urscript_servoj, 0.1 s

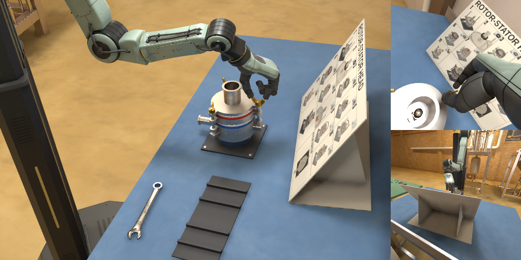R joints 38 13 92 19 -78 -31, 561 -268 183, -7 6 -100, 99 -9 -7, 10, tips 35 38 148, 20 80 151, 8 53 90, -13 48 80. Torso joints 840. Base. Camera 62 -1491 1110, 19 76 -62, 95 -31 -9
servoj([0.6565, 0.2345, 1.6009, 0.3354, -1.3663, -0.5348])
rq_move(233)
set_thumb([0.035, 0.038, 0.148])
set_index([0.020, 0.080, 0.151])
set_middle([0.008, 0.053, 0.090])
set_ring([-0.013, 0.048, 0.080])
set_torso([0.840])
set_base([0.000, 0.000, 0.0000])

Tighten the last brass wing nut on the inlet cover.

servoj([0.6544, 0.2109, 1.7553, 0.3315, -1.4777, -0.4927])
rq_move(243)
set_thumb([0.033, 0.041, 0.148])
set_index([0.020, 0.078, 0.151])
set_middle([0.008, 0.052, 0.090])
set_base([0.000, 0.000, 0.0012])
